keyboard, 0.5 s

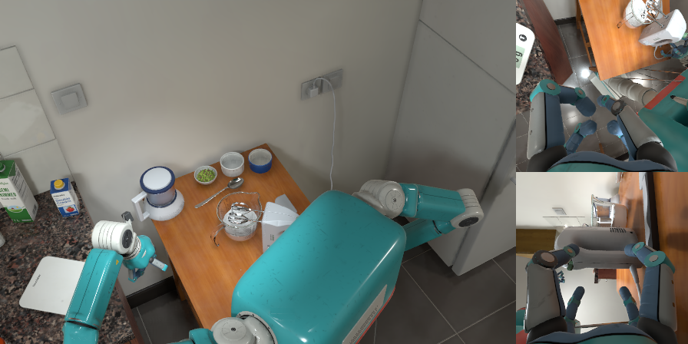R 138 1487 1010, -98 -5 18, -16 71 -69, 85, tips 0 -49 123, 49 0 123, 0 49 123, -49 0 123. L -306 1180 741, 19 94 30, 48 -35 80, 6, tips 0 0 123, 19 0 91, 0 -19 91, -19 0 91. Base. Camera 1561, -2 75 66, 100 3 0

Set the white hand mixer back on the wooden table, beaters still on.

R> d53 r52 w28 x1 L> x1
